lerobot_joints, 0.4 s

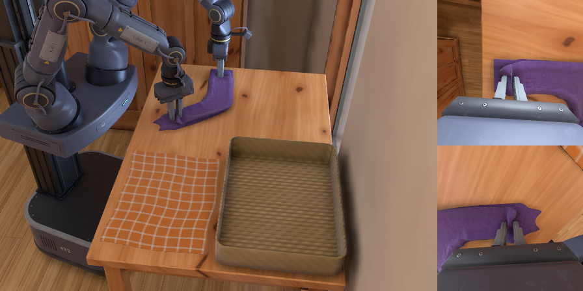R joints -33 37 -6 101 -18 53 77, 422 -28 821, 0 -1 -100, -59 -80 0, 14. L joints 0 26 -3 102 -22 53 29, 459 251 820, 1 -2 -100, 31 -95 3, 14. Torso joints 392. Base. Camera 980 -1068 1742, -27 69 -67, 93 38 1
{"right_j1.pos": -33.0, "right_j2.pos": 37.2, "right_j3.pos": -5.6, "right_j4.pos": 101.5, "right_j5.pos": -18.4, "right_j6.pos": 52.6, "right_j7.pos": 77.3, "right_grip.pos": 12, "left_j1.pos": -0.1, "left_j2.pos": 25.9, "left_j3.pos": -3.2, "left_j4.pos": 101.7, "left_j5.pos": -21.9, "left_j6.pos": 52.5, "left_j7.pos": 28.7, "left_grip.pos": 13, "t1.pos": 392.3, "forward.pos": 0.0, "left.pos": 0.0, "turn_left.pos": 0.0}

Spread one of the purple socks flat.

{"right_j1.pos": -32.5, "right_j2.pos": 36.6, "right_j3.pos": -5.5, "right_j4.pos": 102.2, "right_j5.pos": -18.2, "right_j6.pos": 52.4, "right_j7.pos": 76.7, "right_grip.pos": 25, "left_j1.pos": 0.8, "left_j2.pos": 25.4, "left_j3.pos": -3.3, "left_j4.pos": 101.9, "left_j5.pos": -21.7, "left_j6.pos": 52.6, "left_j7.pos": 27.6, "left_grip.pos": 26, "t1.pos": 392.3, "forward.pos": 0.0, "left.pos": -0.1, "turn_left.pos": 0.0}
